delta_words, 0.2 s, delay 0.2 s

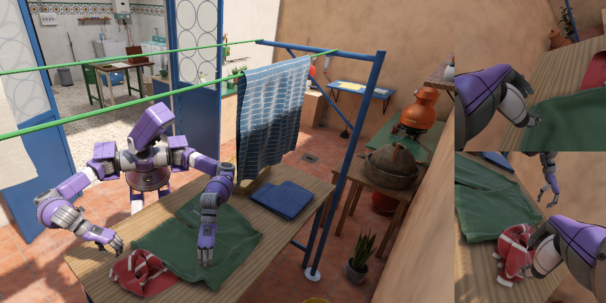R -426 873 707, 14 99 -4, 99 -14 -1, 44, tips 15 17 125, 21 77 125, 4 77 125, -13 77 122. L -62 885 691, 0 99 -15, 4 15 99, 45, tips 15 -17 124, 21 -76 125, 4 -77 125, -13 -78 121. Base. Camera 995, 2 50 87, 100 -4 0

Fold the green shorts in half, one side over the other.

R right 13 down 14 away 53 ccw 16 tipleft 4 open 1t500500500i500500500m500500500r500500500 L right 8 down 11 near 19 tipaway 4 cw 1 tipright 1 open 1t500500500i500501500m500501500r500500500 B500500500
